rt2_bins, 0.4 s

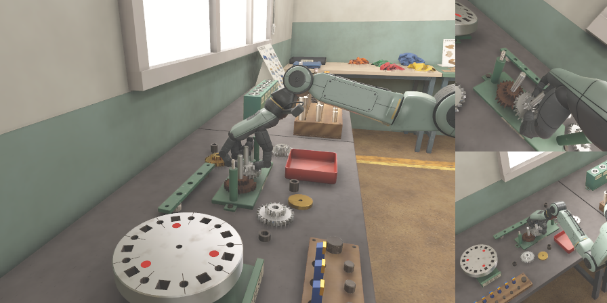R 636 22 38, 0 9 -100, 97 26 2, 22, tips 22 27 129, 23 84 130, 8 52 77, -14 50 70. Base. Camera 417 767 395, 32 -87 -37, -94 -34 -1

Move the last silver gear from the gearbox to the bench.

0 127 128 149 128 125 128 239 128 135 125 129 122 125 128 129 127 128 130 127 128 128 128
